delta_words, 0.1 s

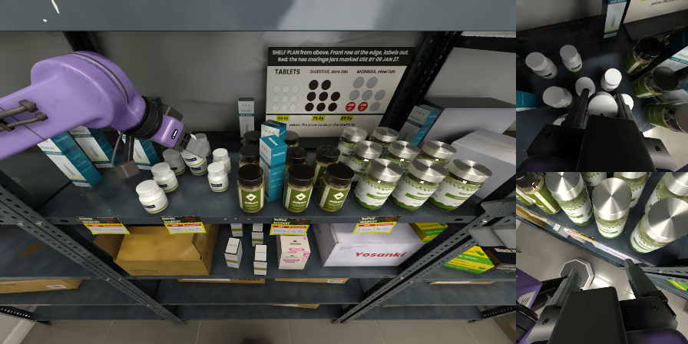R 394 252 170, -31 85 43, 82 0 58, 82. L -156 224 356, 29 77 56, 88 2 -48, 47. Base. Head 0 40. Camera 1552, 0 64 77, 100 0 0

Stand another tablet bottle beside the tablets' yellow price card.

R right 0 tipaway 0 L right 4 down 22 near 45 tipnear 4 cw 2 tipleft 3 close 6 B500500500
